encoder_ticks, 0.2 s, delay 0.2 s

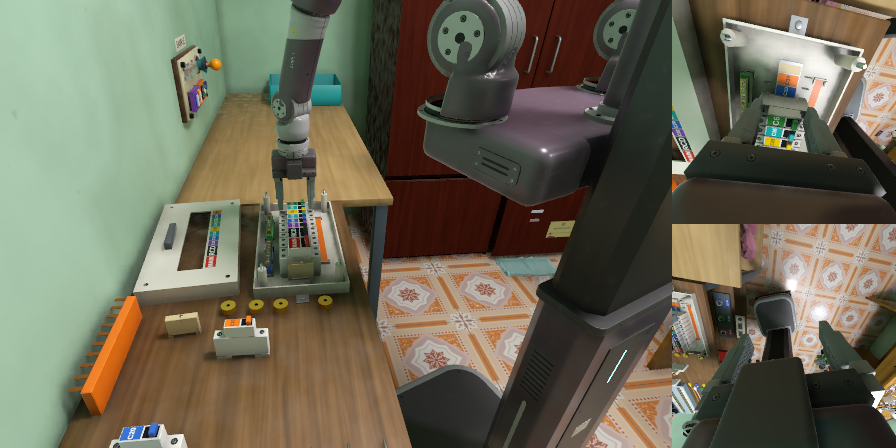R joints -8 14 -1 120 0 47 8, 388 -144 371, 0 0 -100, 0 -100 0, 94. L joints 25 30 64 69 0 18 134, 380 335 73, 0 0 -100, -35 -94 1, 58. Torso joints 828. Base. Camera -372 630 502, 75 -40 -52, -46 -89 2
1960,2204,2037,3411,2048,2588,2136,94,2329,2389,2771,2828,2053,2255,3577,58,828,0,0,2048

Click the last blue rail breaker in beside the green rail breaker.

1961,2203,2038,3412,2048,2586,2135,94,2328,2365,2769,2845,2052,2267,3578,58,828,0,0,2048
